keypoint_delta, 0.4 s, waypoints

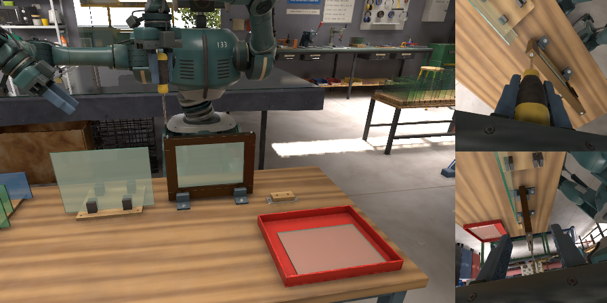R -401 202 727, 62 76 21, -31 0 95, 53. L -171 136 770, -1 100 -1, 69 1 73, 29. Base. Camera 1279, 0 41 91, 100 -1 0

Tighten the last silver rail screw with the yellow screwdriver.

R500500500 L500503500480500481520501519 B500500500
